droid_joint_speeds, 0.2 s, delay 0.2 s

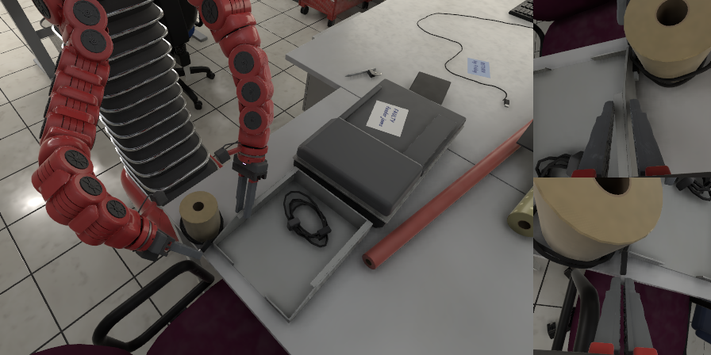R joints -10 13 26 11 73 -29 53, 660 -254 32, 34 48 -81, 89 11 44, 3. L joints -56 35 32 -13 29 -11 57, 664 -106 64, 27 -45 -85, -96 -3 -29, 19. Torso joints 671. Camera 981 -352 730, -42 43 -80, 69 72 2

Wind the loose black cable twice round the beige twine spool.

[0.15, -0.06, -0.06, 0.05, 0.14, 0.08, -0.18, 1.00, 0.00, 0.00, 0.00, 0.00, 0.00, 0.00, 0.00, 0.83, 0.000]
